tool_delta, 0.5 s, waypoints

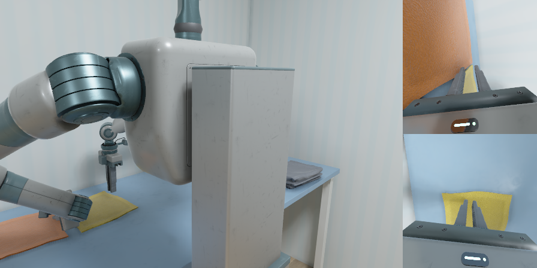R -389 508 1162, 0 100 0, 71 0 -71, 14. L -550 527 983, -65 40 65, -28 -92 28, 30. Base. Camera 563, 0 22 98, 100 -1 0

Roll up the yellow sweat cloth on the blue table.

R500500377 L502614451500500500500 B500500500
